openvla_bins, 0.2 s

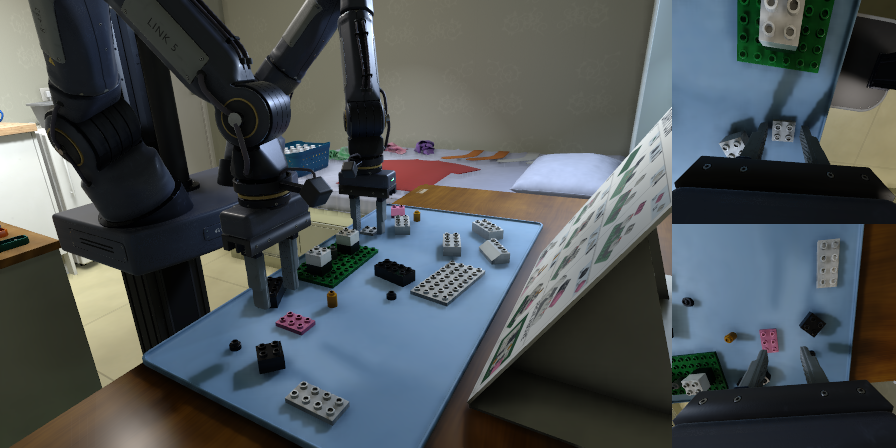R -78 85 566, 6 94 35, -57 32 -76, 46. L 70 5 922, 6 94 34, -86 -12 49, 46. Base. Camera 346, -7 -94 -34

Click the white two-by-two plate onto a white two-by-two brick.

128 128 128 128 128 128 106 128 129 128 128 128 128 105 128 128 128
